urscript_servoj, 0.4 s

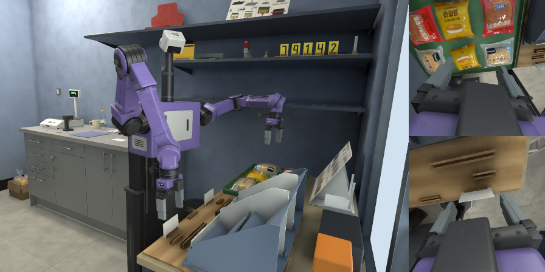R joints 152 18 -2 136 -46 -20 33, 364 -276 942, 6 1 -100, 18 -98 0, 94. L joints 157 74 31 108 -37 -113 53, 440 400 1112, -1 0 -100, -17 -99 0, 94. Torso joints 811. Base. Camera 964 -866 1359, -61 78 -17, 78 62 3
servoj([2.6527, 0.3112, -0.0339, 2.3663, -0.8020, -0.3550, 0.5806]) # right
rq_move(0) # right
servoj([2.7403, 1.2944, 0.5339, 1.8936, -0.6404, -1.9677, 0.9287]) # left
rq_move(0) # left
set_torso([0.811])
set_base([0.000, 0.000, 0.0000])

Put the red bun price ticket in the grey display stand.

servoj([2.6641, 0.2884, -0.0510, 2.4033, -0.8218, -0.3134, 0.5844]) # right
servoj([2.7420, 1.2973, 0.5334, 1.8946, -0.6416, -1.9691, 0.9290]) # left
set_base([0.000, 0.000, 0.0005])
